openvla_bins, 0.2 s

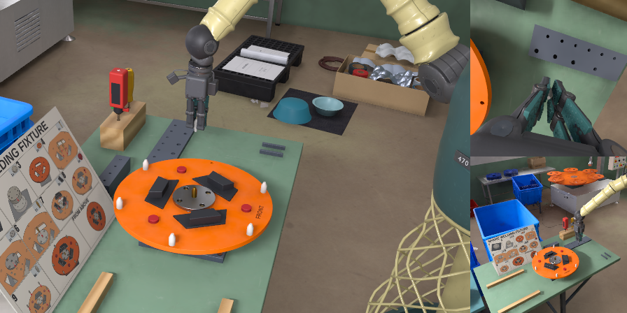R -106 -96 1676, -10 85 52, 21 -49 85, 7. Base. Camera 911, 9 -86 -51

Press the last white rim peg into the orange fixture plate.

145 144 86 127 128 128 0 128 128 128
